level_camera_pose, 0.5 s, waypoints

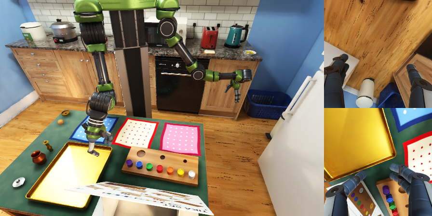R -285 621 463, 1 100 0, 43 0 90, 52, tips 0 -35 145, 12 34 146, -12 34 147. L 580 762 1096, 0 100 0, -32 0 95, 126, tips 0 75 145, 12 -74 147, -12 -74 147. Base. Camera 1534, 0 63 78, 100 0 0
R429655366501600500543500590052t500500500i500500500m500500500 L645690524500600500468500595126t500500500i500500500m500500500 B500500500

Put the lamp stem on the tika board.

R376653378500600500580500560052t500501501i500500501 L645691524500600500468500595126
